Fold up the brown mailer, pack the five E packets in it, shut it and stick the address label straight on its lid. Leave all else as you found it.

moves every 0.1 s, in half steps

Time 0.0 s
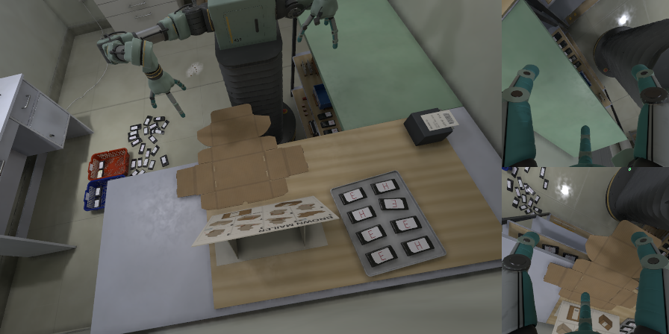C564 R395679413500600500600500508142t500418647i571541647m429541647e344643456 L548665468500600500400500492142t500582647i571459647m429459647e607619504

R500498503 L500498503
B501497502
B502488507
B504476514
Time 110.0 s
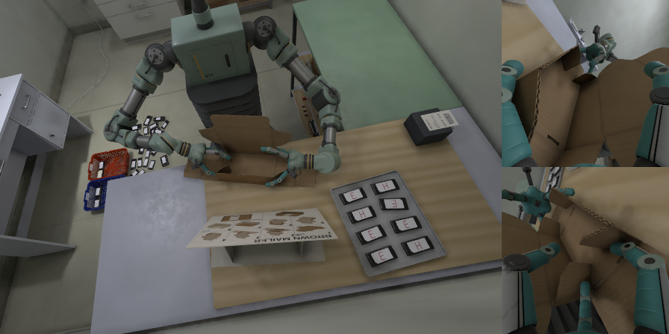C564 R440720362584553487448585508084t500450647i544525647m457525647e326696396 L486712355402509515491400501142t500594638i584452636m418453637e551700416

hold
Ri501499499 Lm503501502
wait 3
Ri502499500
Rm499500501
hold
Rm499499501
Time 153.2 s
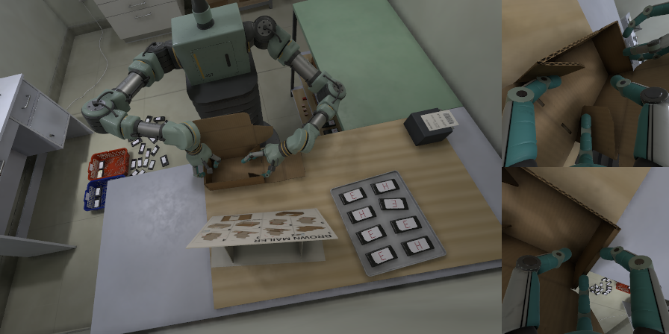C564 R426709352500600500400500493052t500467646i529517646m469515647e359638369 L472719355416553492447415495084t500551647i543476647m457476647e557697420

Ri504502502 L538496506
Rm506506501 L552494507m498498500
Ri503501502 L562492507i502499499
Rm506505501 L565488507
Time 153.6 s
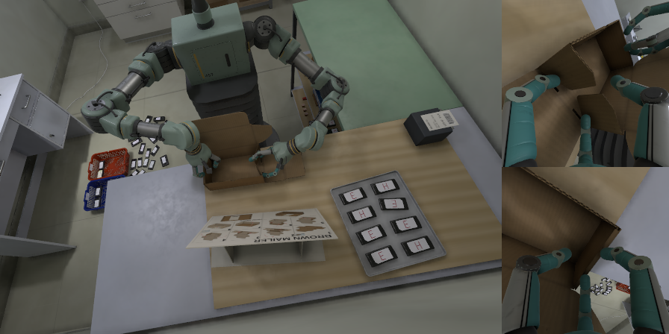C564 R426709352500600500400500493051t500467646i529518647m471517647e359638369 L481719356416553491447415494087t500551647i545475647m455475647e560695424

Ri503500501 L565486507i500500499m500499500
R496512498 L559484506i499500500m501500500
Rm505504500 L549484504
Rm504504500 L534488504
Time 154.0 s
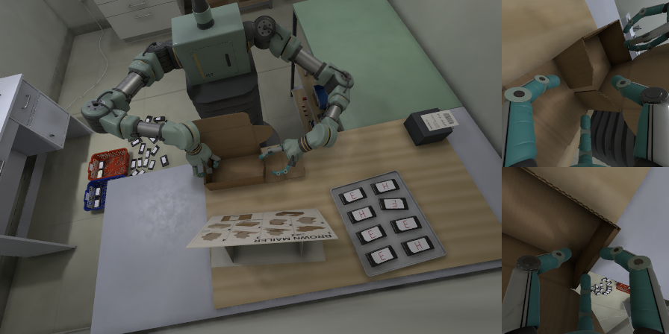C564 R426709352500600500400500493050t500467646i529517647m472517647e359638369 L491717357416553491447415495086t500551647i544474646m456474647e564692428

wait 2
Ri503501501 L498496501
hold
Rm502504500
Ri502501501 L498498501t500498500i498501500m502501500
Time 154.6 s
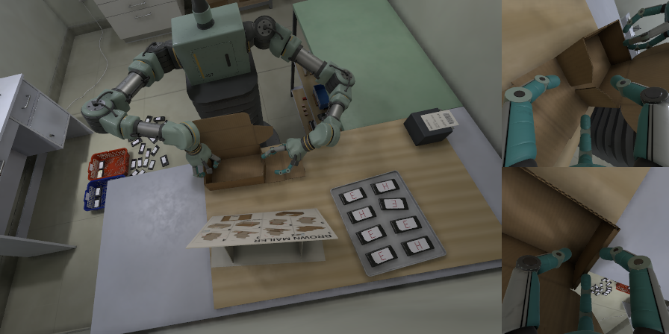C564 R426709351500600500400500493049t500467646i529516647m473517646e359638369 L492716357416553492447415495086t500551647i544474646m456474647e565691428

L507496502t500489500i490506500m509505500
L518492503500500503500t500488500i490506500m510506500
L542484507t500488500i490506500m510506500
Rm501503501 L564478510500500503500t500487500i490506500m510506500
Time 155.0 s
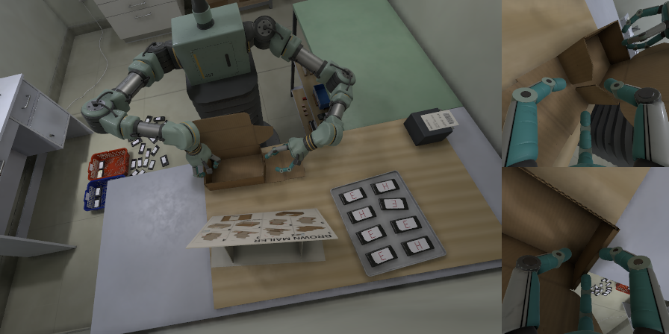C564 R426709351500600500400500493049t500467646i528516646m473517646e359638369 L495715358415552491448415495064t500539647i535480647m465480647e566690430

L582476513498502504500t500487500i490506500m510506500
Ri503502502 L590480513499502506500t500487500i490506500m511506500
Rm500503502 L594488512501502507500t500487500i490506500m511506500
L597496512501500507500t500494500i489506500m511506500
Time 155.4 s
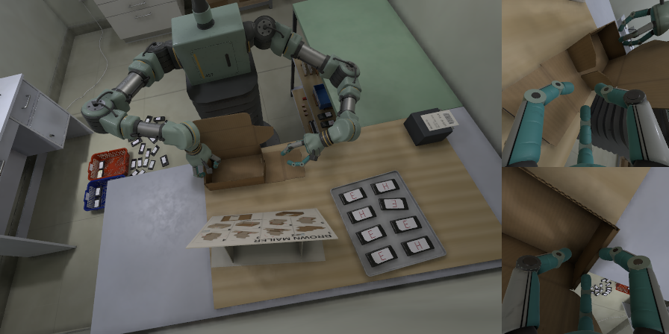C564 R426709351500600500400500493049t500467646i528516646m473517646e359638369 L510712360414550492450413495035t500523647i524487647m477487647e570686434

R494510499i504502502 L597506512499500508500t500495500i495502500m505503500
R492510499502498496500m499502501 L594514512499500508500i495503500m504503500
R487510500501500492500 L583524510t500495498i496502498m504502498
R483510498502500486500 L570532508499500506500t500499500i498501500m502501500
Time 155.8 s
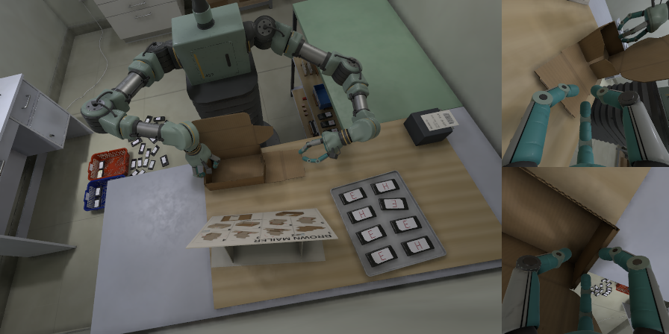C564 R426709351501600500400501493048t500467646i528516647m473517647e357638370 L526714361411546492455411496021t500518647i516490647m484491647e572685437

R477510500502500480500i504503501m499503501 L549540507
R473510499501500476500 L529546505
R473510499501500476500i505504501m498503501 L511546504t500501500
R476510499502500478500 L501542502500500500500
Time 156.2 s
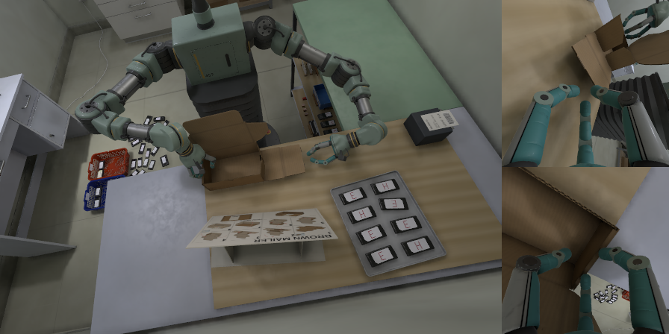C564 R423709351513599501401513493049t500467646i528516647m472517646e348642372 L533721362411544492456410496021t500518647i516491647m484491647e571686436

R482510499502500483500 L496530501
R487510500503500487500 L494520499
R493510501501500492500m498502502
Ri505504502
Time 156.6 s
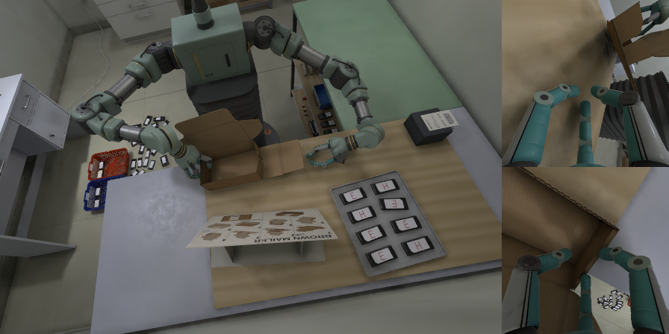C564 R421709351521598502402521493049t500467646i528516646m472517646e343645375 L533726362410544491456410496021t500518647i516491647m484491647e570688435

Rm497502502 L496498501
hold
R496510501500500500500
hold
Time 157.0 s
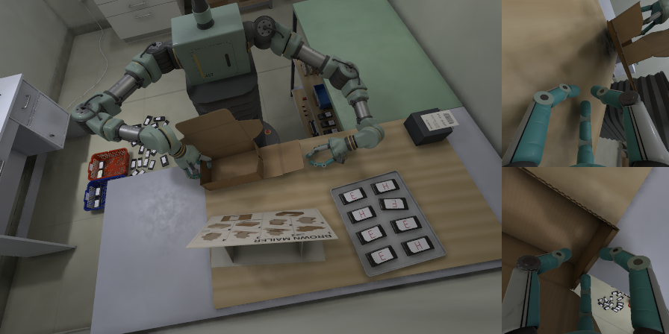C564 R421709351522598502403522493049t500467646i528516646m472517646e342645375 L533726362411544491456410496021t500518647i516491647m484491647e570688435

Ri505504502 L493498501
R498510501 L484498500
Rm496502502 L472498500
L455498498
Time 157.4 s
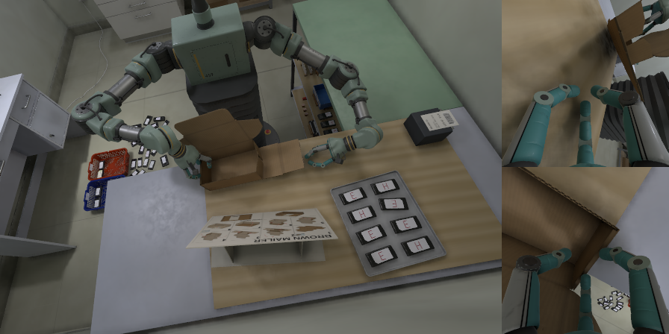C564 R421709351521598502403521493049t500467646i528516647m472517647e342645375 L531726362411544492456410496021t500518647i516491647m484491647e570689435

Ri506504502 L445500495
L442500495
R498510501500500500500 L451498496
R500510503500500503500 L466494499
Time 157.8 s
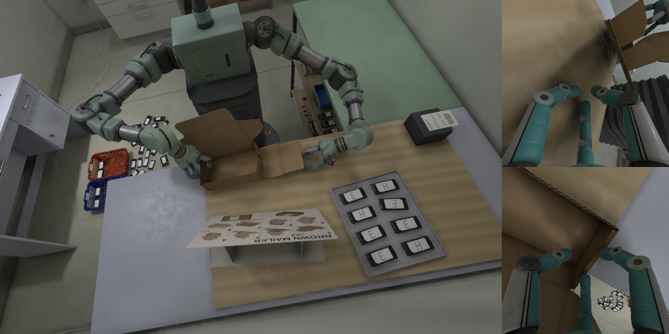C564 R421709351521598502403521493049t500467646i528516647m472516647e342645375 L522727361411544492456410496021t500518647i516491647m484491647e569691436

R503510503499500506500i506504501m496502501 L482490499
R508510504499500508500 L490486500
R514510504498500514500m495502501 L490480500
R518510503498500520500m495502502 L484472500500500497500
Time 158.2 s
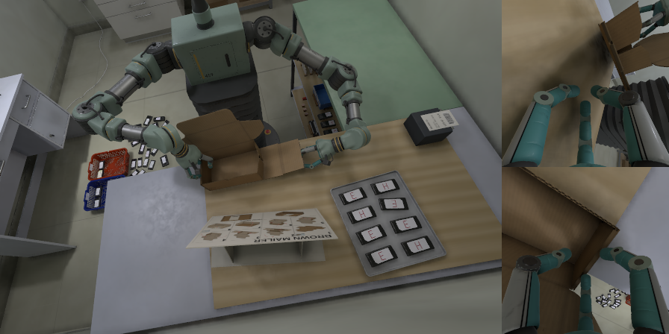C564 R422709351517599501402517493050t500467646i529517646m472517646e346643373 L520725361411544491456410496021t500518647i516491647m484491647e569691436

R521512504498500522500 L479466499
R521514504498500522500 L476462499501500494500
R517516505498500520500m495501502 L473460499501500494500
R513516503498500514500i504501502m494500502 L469460497501500494500
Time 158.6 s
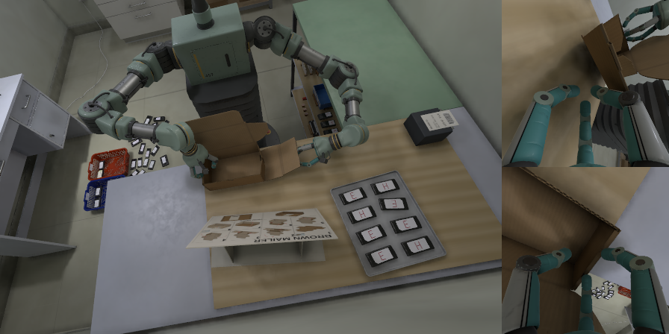C564 R425709351504600500400504492052t500467646i530519646m472519646e355639370 L516719361412546492454411496021t500518647i516491647m484491647e570689436

R507518502i504500502m494499502 L465462498501500494500
R503516503500500503500i504499502m494497502 L465464498501500494500
R500516503i504498502 L468470498
Ri504497501m494496502 L473476499500500497500
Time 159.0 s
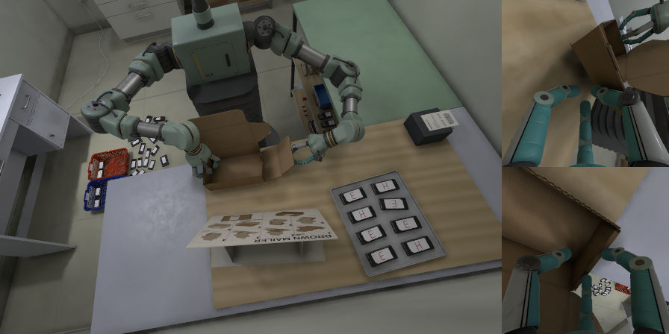C564 R425709351499600499400499493052t500467646i529519647m472519646e359638369 L511714360413549492452413495021t500518647i516491647m484491647e570687435

L476482499500500497500
L483486498
Ri504499502m494498503 L487490500
hold
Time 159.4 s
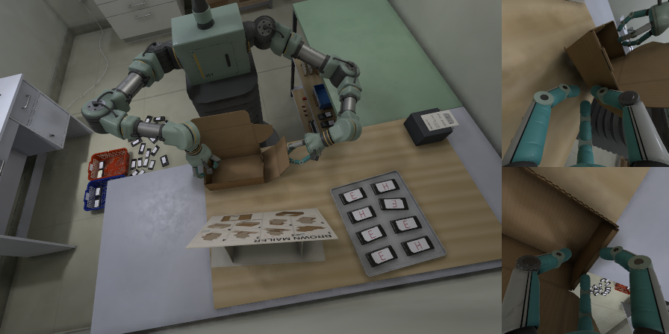C564 R426709351499600499400499492049t500467646i529516646m472516646e359638369 L508712360414550492451413495021t500518647i516491647m484491647e570687434

hold
Rm494500503
Rm493501502
Ri503502501
Rm493502502 Lt500503500i502499500m498499500
L500504500t500512500i509495500m491495500
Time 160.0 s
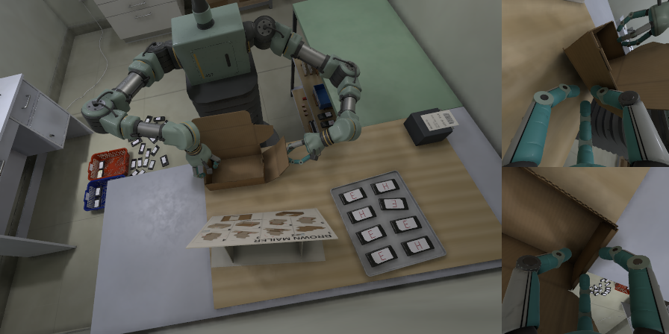C564 R426709351500600499400499493049t500467646i529515647m472515646e359638369 L508712360414550492451413495021t500518647i516490647m484491647e570687434

Ri503502501 L504512499t500523499i516491500m484491500
L509518498500502500500t500530498i519489500m481489500
Ri503502501m493502502 L510522497t500527498
L509520498t500519498
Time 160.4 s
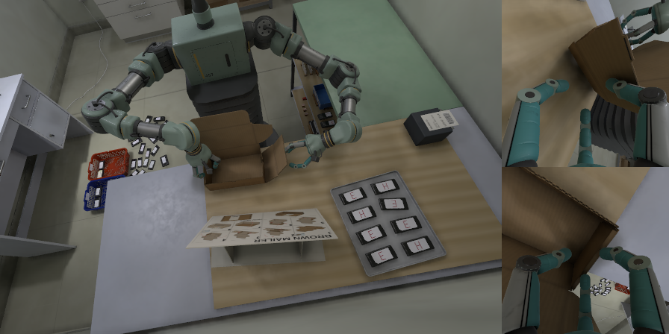C564 R426709351500600499400499492050t500467646i529517647m471516646e359638369 L510714359413549492451413496068t500547645i534480647m466481647e570688434

Rm493502503 L506518501
L498510501t500504500
L487502500t500499501
L473490499t500496502
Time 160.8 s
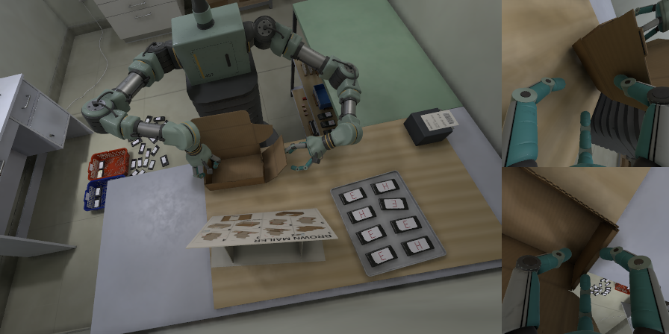C564 R426709351500600500400500492050t500467646i529516646m472516646e359638369 L510717359413549493451413496077t500555644i537479647m463479647e569688434

L459478497t500494502
L449470497t500494502
L445468495t500494501
Ri502502502 L442470495t500495501
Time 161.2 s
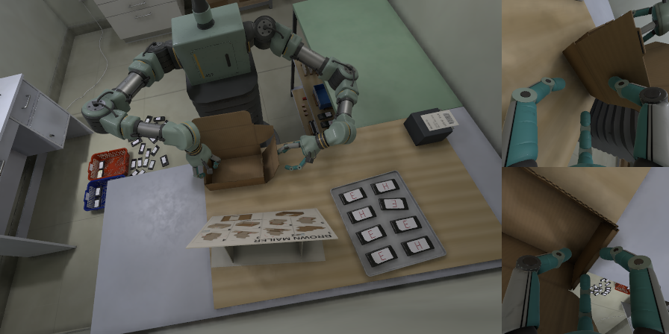C564 R426709351500600500400500492050t500467646i529516646m472516646e359638369 L503713359413549493451413496072t500546646i537478647m463479647e568689432

L441474496
L438480496500500497500t500498501
Rm493503503 L438486496501500494500t500499500
L438494496501500492500
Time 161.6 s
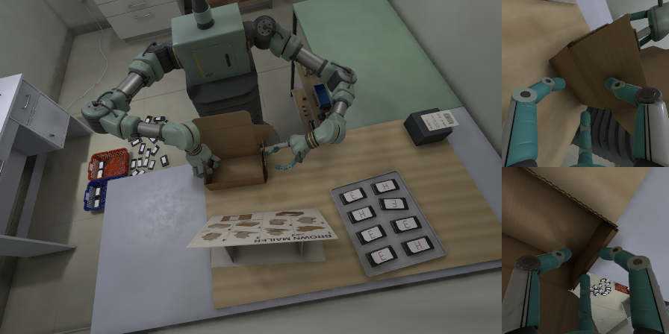C564 R426709351500600499400500492050t500467646i529516647m471516647e359638369 L494710358414551493450414495069t500542647i537478647m463479647e566689428

L442498495502500486500
L451502496502500478500
L458504498503500469500t500501500
Ri503502501 L466506499501500463500
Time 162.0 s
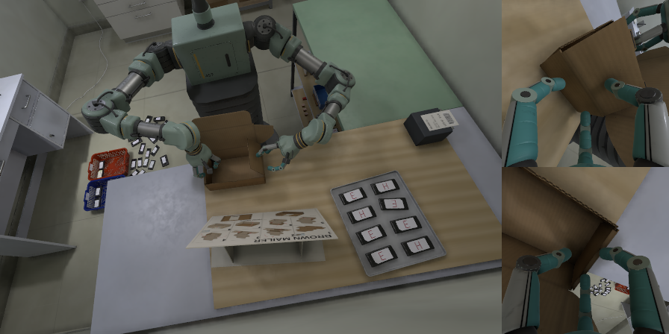C564 R426709351500600499400500492050t500467646i529516647m471516647e359638369 L486710357420560493441420494069t500541646i537478647m463479647e564687423

Rm493503502 L470508498503500462500
L476508499503500459500t500503501
Rm493504502 L482510499503500459500
L484510500503500459500
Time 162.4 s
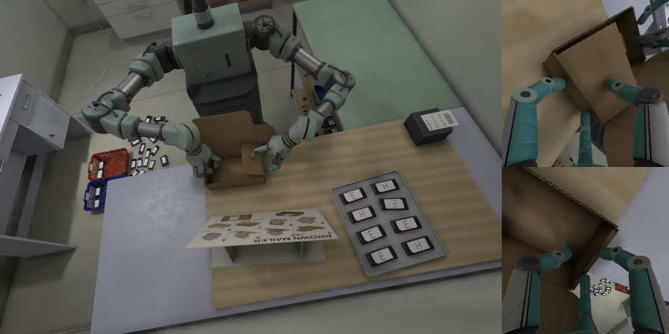C564 R426709351500600499400500492050t500467646i529516647m471516646e359638369 L482712357435576494425435494070t500543647i537478647m463479647e561681416

Ri503502501 L487512500503500459500t500502500
L487514500504500461500
L490518500503500462500
L490518500503500469500
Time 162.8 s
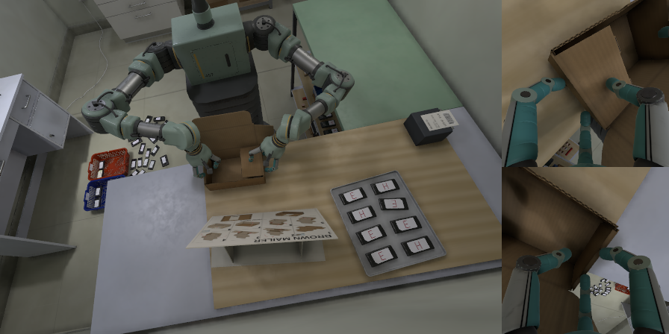C564 R426709351500600499400500493050t500467646i529516647m471516646e359638369 L481715357453588496412453492070t500544647i537478647m463479647e557674409

L493516501501500476500
Ri502503501m493505503 L496510501502500486500
hold
hold
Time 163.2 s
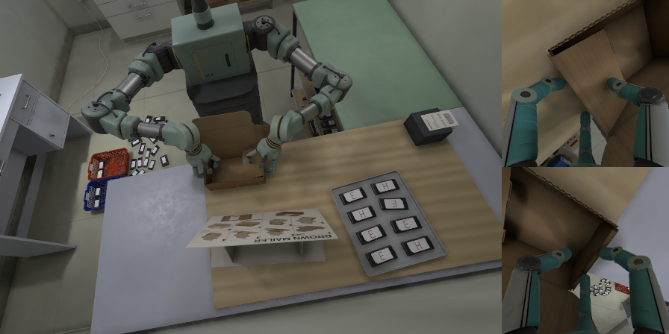C564 R426709351500600499400500492050t500467646i529516647m471516646e359638369 L481717357462592497408462492071t500544647i537478647m463479647e554672406

Lt500499500
hold
hold
L498504501t500501500i496503500m505503500
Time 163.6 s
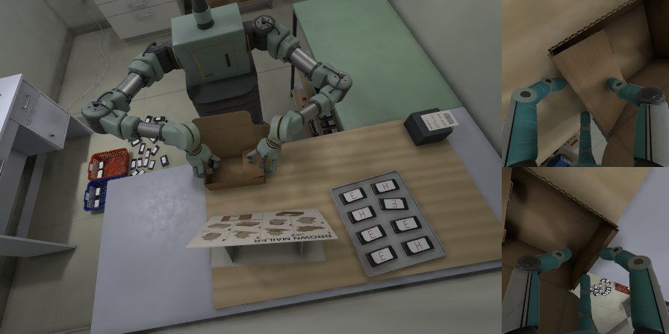C564 R426709351500600499400500492050t500467646i529516647m471516646e359638369 L481717357462592497408462492070t500544647i537478647m463479647e554672406

L501508502500498500500t500501500
Rm493505503 L503510503t500501500i495503500
L504512502500498503500i495503500m505503500
Rm492506503 L503512500i495503500m505503500
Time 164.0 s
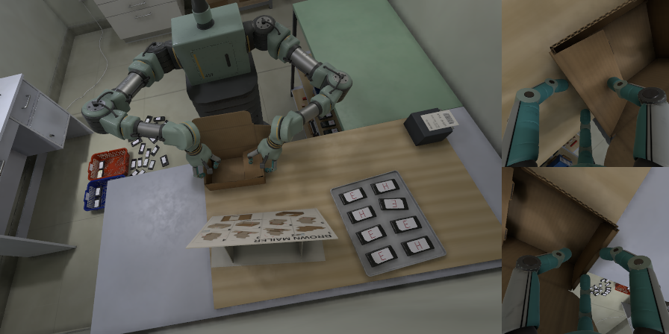C564 R426709351500600499400500492050t500467646i529517647m471516646e359638369 L481719357462592496408461491064t500546646i532482647m468482647e555673407

L503514500500500503500i495503500m505503500
L503512500i495503500m505503500
L504514502501500502500i495503500m505503500
Li495503500m505503500
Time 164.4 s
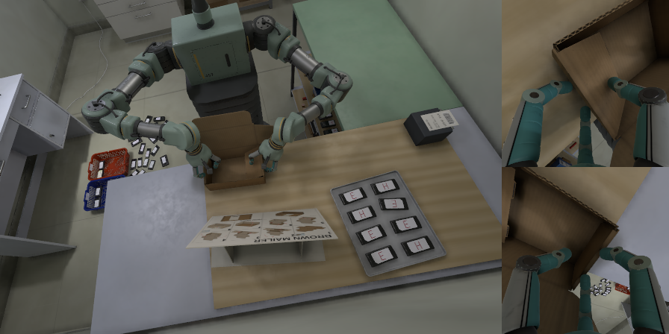C564 R426709351500600499400500492050t500467646i529517647m471516646e359638369 L482720357460591496409460491055t500546646i526485647m474485647e555674408

L501510502i495503500m505503500
L501510502t500499500i495503500m505503500
Rm492506504 L503510500500500497500t500499500i495503500m505503500
L503510500i495503500m505503500
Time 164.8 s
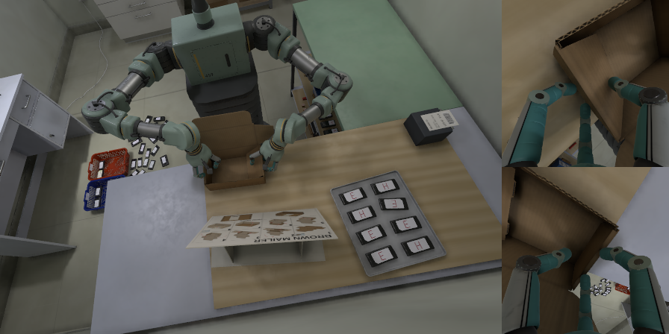C564 R426709351500600500400500492050t500467646i529517647m471516646e359638369 L483722357459591497409459491047t500547646i520488647m480488647e556675409

L503508500499500496500t500499500i495503499m505503499
Ri501502501 L503508500i495503499m505503499
L503508500t500499500i495503500m505503500
L503506500t500499500m504503500
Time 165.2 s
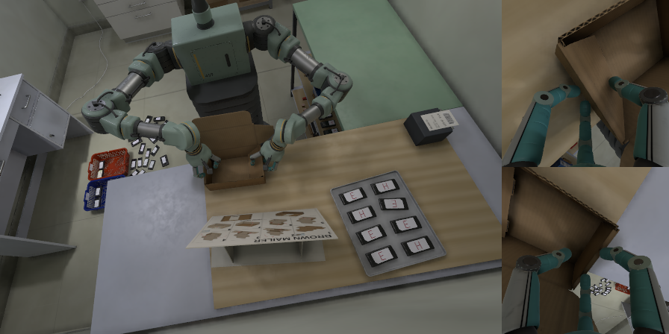C564 R426709351500600500400500492050t500467646i529517647m472516647e359638369 L483723357460592496409460492039t500548646i515492646m485491647e556675409

L503506500500500500500t500499500i496502500m504503500
Rm491506503 L503504500t500499500i495502500m505503500
L501504502500500503500t500499500i495502500m505503500
L501504502499500506500t500499500i496503500m505503500
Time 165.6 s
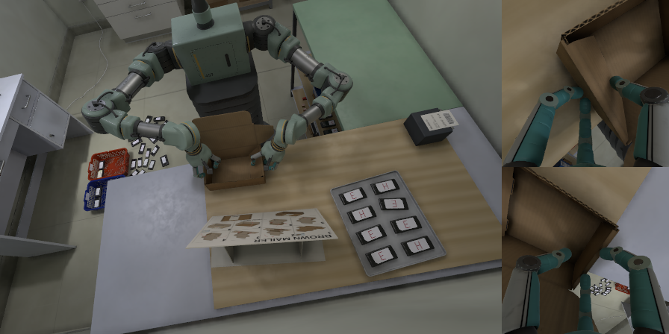C564 R426709351500600500400500492050t500467646i529517647m472516647e359638369 L484724357460591496409460492033t500549646i510494647m490494647e556676409

L504504502499500508500t500499500i495503500m506504499
Rm491507503 L506506501500500516500t500499500i495503500m506504499
L507508502499500521500t500494500i493504496m508505495
L507508502499500521500t500479497i480512484m521513484
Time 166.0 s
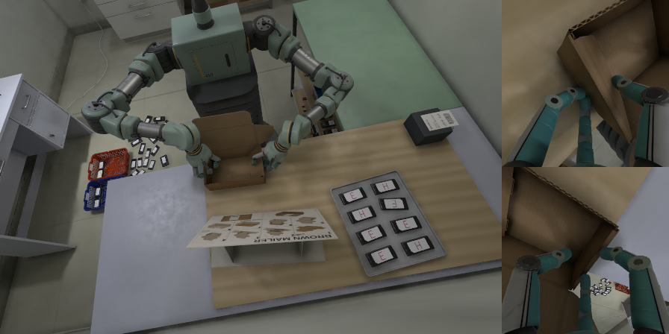C564 R426709351500600500400500492050t500467646i529517647m472516647e359638369 L485725357453588496412453492029t500552647i507496648m494496648e558679413

Rm491507502 L504506502498500517500t500466492i469518470m531519470
Ri501502500 Lt500466489i467518466m534519465
L497498500t500470489i464518467m536519466
Ri501501501
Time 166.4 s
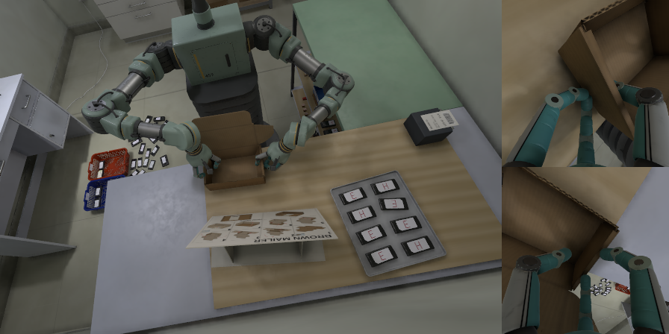C564 R426709351500600500400500493050t500467646i528517646m471517646e359638369 L485726357447585496416447492017t500540646i505500644m496500645e560681415

Rm492506503
L497496500498500504500i464517466m536518465
Ri501500501
hold
hold
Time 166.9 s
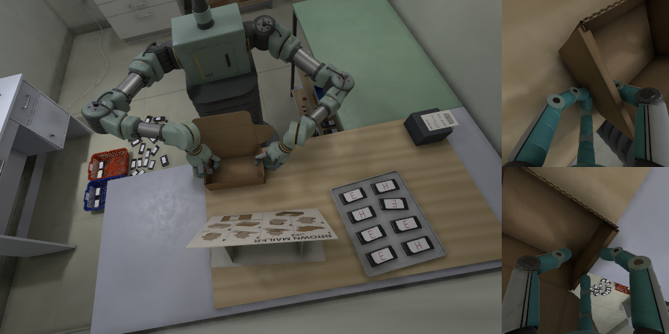C564 R426709351500600499400500493050t500467646i528517646m471517646e359638369 L485726357448585495415448492017t500540646i505500645m496500646e560681415

Rm492506503 L496498501501500494500
L496496501502500483500
L496496501503500475500
L496498501503498475500
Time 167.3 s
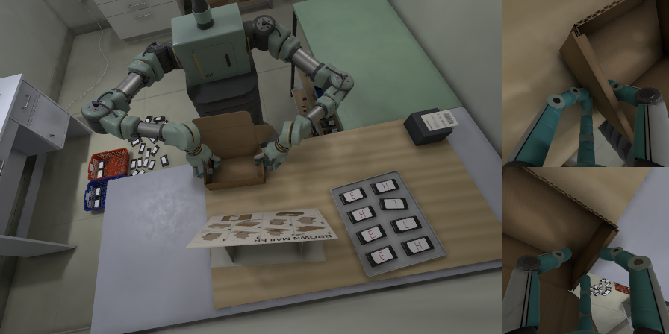C564 R426709351500600499400500493050t500467646i528517646m471516646e359638369 L485725357457590496410457492016t500538645i505501646m495500646e558678412

L498500501
Rm493506504 L501504502502500499500
L503506500500500516500
Ri501500501 L504508502499500524500
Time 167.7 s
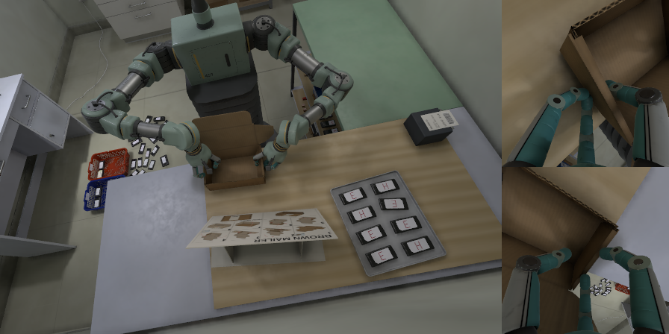C564 R426709351500600500400500493050t500467646i529516647m472516647e359638369 L485725357457590496410457492016t500538645i505501646m495500646e557677411

L504508502497500525500
L501506502499500521500
Rm492507503 L501504502
hold
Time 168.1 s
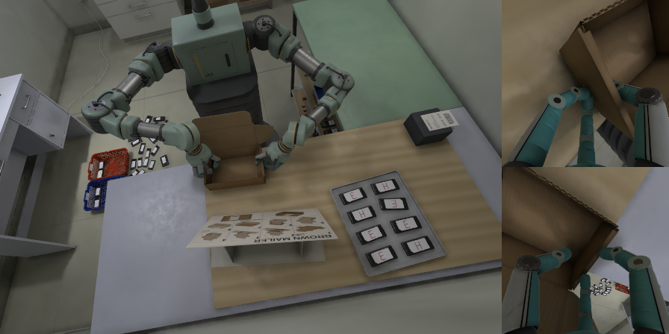C564 R426709351500600500400500493050t500467646i529516647m472516647e359638369 L486726357449586496414449492017t500540646i505502645m496501646e559680414

hold
Ri501501501 L498502501
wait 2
R498502504m491507503
R502488506502502499500
R521480507505518493500
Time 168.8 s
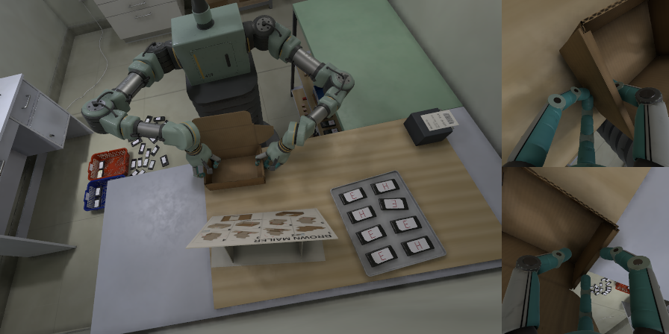C564 R426708351500600501400500493054t500467646i530517648m468519649e359637369 L486726357449586496414449492017t500540646i505502645m496501646e560680414

R543480506510538487500i500500499m493505501
R563488505515556483500i499499499m497502500 L500502503499498506500
R576500505518568481500m500499499
R579510506519574479500m505496498
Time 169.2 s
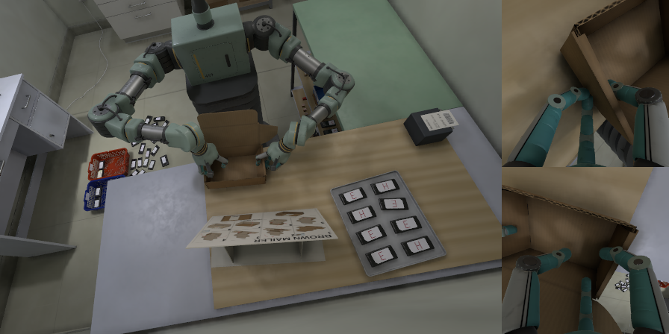C564 R437707352510599507404508525056t500467646i529516647m465522649e363640368 L486726357448585495415448492016t500538645i505501645m496501646e560681415

R580518507521576478500m507494498 L497502503
R580530507521574478500
R580542510522568477500 Lm536518464
R578554511520562477500
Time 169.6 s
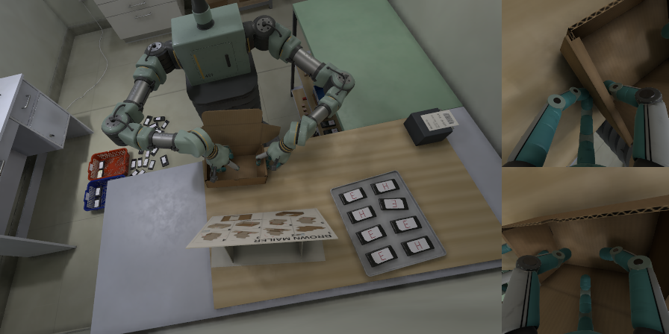C564 R451712353526596512424513563051t500467646i529516647m471517647e367651365 L486726357448585495415447492015t500537645i505501646m496500646e560681415

R577562513520556477500
R571558515515546480500
R561548512513536484500
R549532510507522489500
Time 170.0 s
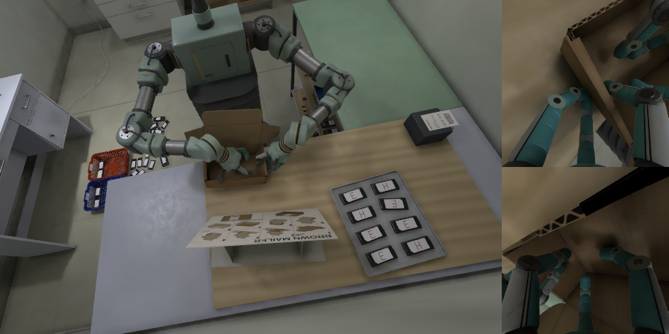C564 R464721355539591512444514582050t500467646i529516647m471517647e371664364 L486726357447585495415447492015t500537645i505501646m496500646e560681415

R539520507505512493500
R533508506
R531504506
R529502505
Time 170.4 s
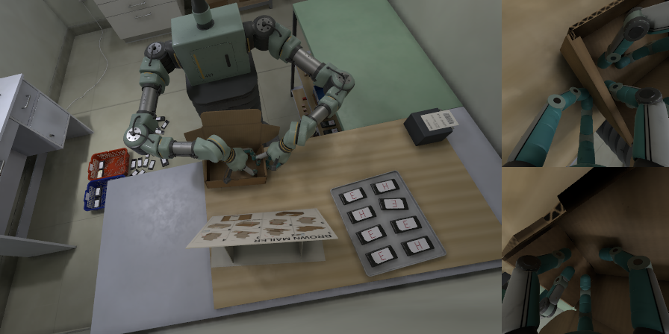C564 R470723356541590512447513584050t500467646i528516646m471517647e376668364 L486726357448585495415447492015t500537645i505501646m496500646e560681415

R527502504
R524502504i501501500
R521502507
Rt500497501i502501501
